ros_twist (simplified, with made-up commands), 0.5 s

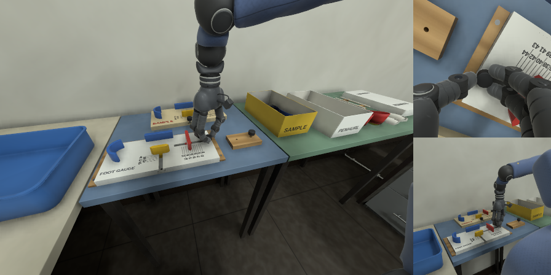R 556 -69 44, 0 0 -100, -56 83 0, 14, tips 0 -18 176, 15 18 178, -15 18 178. Base. Camera 141 -13 335, 80 -9 -59, -11 -99 0

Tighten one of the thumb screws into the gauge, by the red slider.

twist: {linear: {x: -0.005, y: -0.001, z: 0.000}, angular: {x: 0.00, y: 0.01, z: -1.79}}
gripper: {position: 0.000}
thumb: {thumb_x: 0.000, thumb_y: -0.003, thumb_z: 0.000}
index: {index_x: 0.000, index_y: 0.002, index_z: 0.000}
middle: {middle_x: 0.000, middle_y: 0.002, middle_z: 0.000}
cmd_vel: {linear: {x: 0.000, y: 0.000}, angular: {z: 0.000}}
